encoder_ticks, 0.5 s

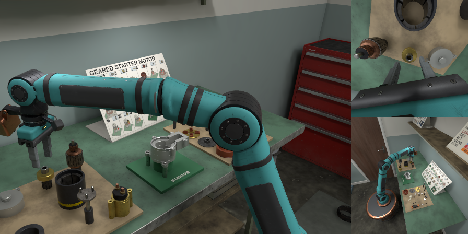R joints -24 20 73 0 87 0, 788 322 116, 0 0 -100, -41 91 0, 50. Base. Camera 8 739 654, 52 -73 -44, -80 -59 4
1777,2270,2880,2050,3040,2046,50,0,0,2048

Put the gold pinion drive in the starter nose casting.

1777,2271,2882,2048,3037,2049,50,0,0,2048
